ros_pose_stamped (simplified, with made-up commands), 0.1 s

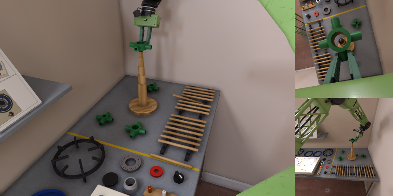R 947 52 325, -27 31 -91, 74 67 0, 21. Base. Camera 24 465 688, 76 -35 -54, -43 -90 -3
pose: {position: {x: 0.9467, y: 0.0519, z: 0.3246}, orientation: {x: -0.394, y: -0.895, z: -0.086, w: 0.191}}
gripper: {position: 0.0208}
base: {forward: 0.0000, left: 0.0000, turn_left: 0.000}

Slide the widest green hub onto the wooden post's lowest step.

pose: {position: {x: 0.9474, y: 0.0520, z: 0.2976}, orientation: {x: -0.394, y: -0.895, z: -0.087, w: 0.191}}
gripper: {position: 0.0000}
base: {forward: 0.0001, left: -0.0002, turn_left: 0.000}
